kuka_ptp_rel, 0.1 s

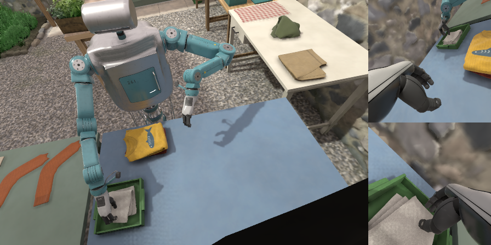R joints 51 20 -23 56 15 -58 22, 673 -324 62, 5 -1 -100, 98 -21 5, 31, tips 15 24 124, 21 70 126, 4 70 126. L joints 64 57 -62 130 54 -68 36, 440 162 203, 4 -2 -100, -83 56 -5, 36, tips 15 -21 124, 21 -72 125, 4 -73 125. Torso joints 336. Base. Camera 988 15 938, -59 13 -80, 36 92 -12

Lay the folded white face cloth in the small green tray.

R: PTP_REL {A1 -1.31, A2 0.33, A3 0.01, A4 2.92, A5 -0.15, A6 -1.34, A7 0.53}
R: GRIP(34.7)
R: SET_thumb({thumb_x -0.1, thumb_y -2.7, thumb_z 1.0})
R: SET_index({index_x 0.0, index_y 1.9, index_z 0.0})
R: SET_middle({middle_x 0.0, middle_y 2.9, middle_z 0.0})
L: PTP_REL {A1 -0.01, A2 0.04, A3 0.01, A4 0.06, A5 -0.01, A6 0.00, A7 0.03}
